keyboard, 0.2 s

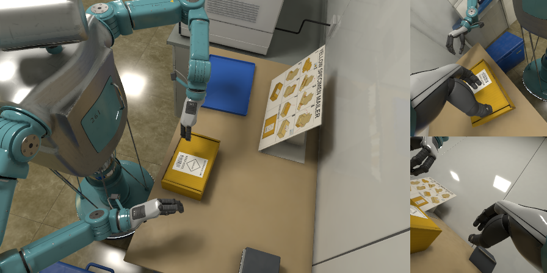R -30 853 276, 79 59 18, 58 -81 8, 21, tips 15 29 124, 22 65 126, 4 65 125. L 0 832 570, 3 99 15, 17 -15 97, 55, tips 15 -12 125, 21 -82 125, 4 -82 125. Base. Camera 1843, 6 84 54, 100 -7 0

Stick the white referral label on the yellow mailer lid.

R> x1 L> d22 r11 w58
